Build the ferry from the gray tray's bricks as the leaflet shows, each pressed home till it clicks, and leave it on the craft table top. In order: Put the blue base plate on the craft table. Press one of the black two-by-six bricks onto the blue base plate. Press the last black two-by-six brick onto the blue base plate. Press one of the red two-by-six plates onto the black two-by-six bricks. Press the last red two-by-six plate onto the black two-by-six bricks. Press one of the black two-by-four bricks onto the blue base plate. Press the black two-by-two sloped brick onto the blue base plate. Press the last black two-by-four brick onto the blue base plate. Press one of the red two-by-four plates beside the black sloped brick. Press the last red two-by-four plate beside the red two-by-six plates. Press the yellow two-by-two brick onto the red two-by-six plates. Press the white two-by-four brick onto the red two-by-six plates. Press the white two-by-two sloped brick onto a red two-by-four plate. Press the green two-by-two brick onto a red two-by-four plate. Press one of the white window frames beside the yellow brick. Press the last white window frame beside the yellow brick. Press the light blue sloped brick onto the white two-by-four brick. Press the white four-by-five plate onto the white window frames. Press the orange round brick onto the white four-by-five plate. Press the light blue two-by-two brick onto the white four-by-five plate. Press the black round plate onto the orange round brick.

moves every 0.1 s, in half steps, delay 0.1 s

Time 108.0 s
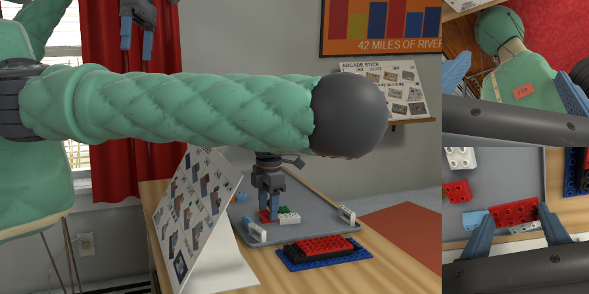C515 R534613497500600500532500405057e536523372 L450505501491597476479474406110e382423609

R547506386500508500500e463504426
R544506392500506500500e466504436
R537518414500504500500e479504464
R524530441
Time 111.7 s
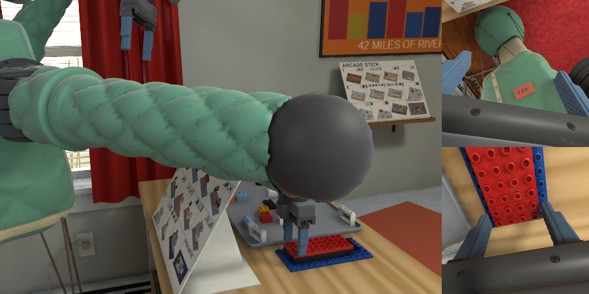C515 R545621472500600500527500404067e523526351 L450505501491597476479474406110e382423609

R495474522500486500500
R490478547500470500500e549486575
R484484575500452500500e562486605
R480490594500440500500e568488623
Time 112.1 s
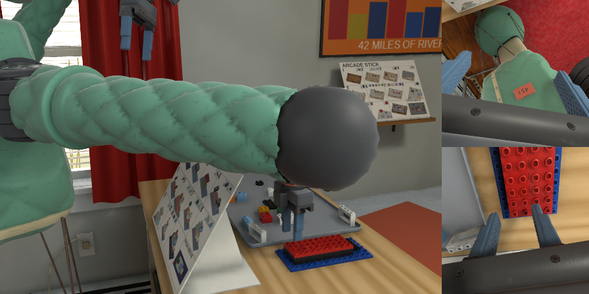C515 R543615483500600500546500411042e529523359 L450505501491597476479474406110e382423609

R479496600501436502500e565490629
R480496601501436502500
R480500601500436500500
R477504601500436500500
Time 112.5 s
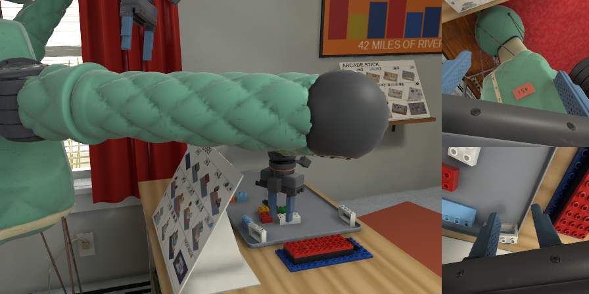C515 R539614504500600499581500442042e539521380 L450505501491597476479474406110e382423609

R479508602502436499500e543502646
R479512602503436501500e536502643
R481514599503438501500e529508639
R481518589500444500500e523512633
